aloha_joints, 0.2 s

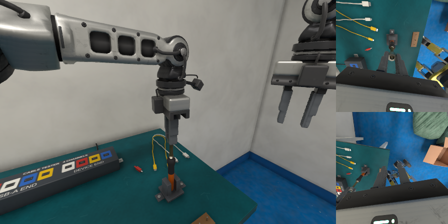R joints 146 46 -123 89 -54 102 -109, 417 -275 267, 0 0 -100, -57 -82 0, 30. L joints 129 4 -115 70 -46 86 165, 463 -8 195, 0 -1 -100, -95 -33 0, 20. Torso joints 233. Base. Camera 133 0 387, 94 0 -34, 0 -100 0
[2.251, 0.066, -2.012, 1.220, -0.806, 1.500, 2.874, 0.18, 2.550, 0.801, -2.141, 1.549, -0.945, 1.787, -1.911, 0.27, 0.233, 0.000, 0.000, 0.000]

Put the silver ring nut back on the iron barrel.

[2.249, 0.060, -2.014, 1.213, -0.806, 1.505, 2.873, 0.00, 2.551, 0.802, -2.141, 1.549, -0.945, 1.787, -1.911, 0.27, 0.233, 0.000, 0.000, 0.000]
